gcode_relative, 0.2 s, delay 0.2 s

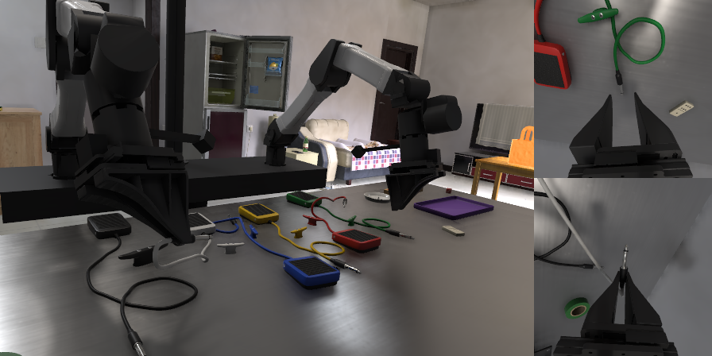R 660 -268 922, 55 6 -83, 79 29 54, 9. L 550 276 865, 28 -4 -96, -28 95 -12, 32. Camera 1053 -434 1088, -80 57 -22, 57 82 7

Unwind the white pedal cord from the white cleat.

T1 G91 G1 X-18.6 Y-29.1 Z-10.7 A0.1 B4.6 C-3.6 S0.0
